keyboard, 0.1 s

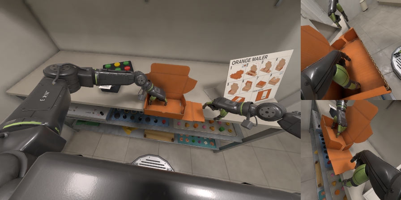R 328 488 275, -15 98 10, -59 -17 79, 45, tips 16 4 125, 15 85 125, 6 44 74, -10 40 67, -21 39 60. L 51 532 363, 1 100 0, -100 1 7, 57, tips 15 4 124, 15 -92 126, 6 -44 73, -10 -41 65, -22 -39 59. Base. Head 8 54. Camera 1409, 0 80 59, 100 0 0

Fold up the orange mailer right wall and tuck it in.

R> d1 f1 s3 i1 e4 j3 x5 thumb 0 5 0 L> x4
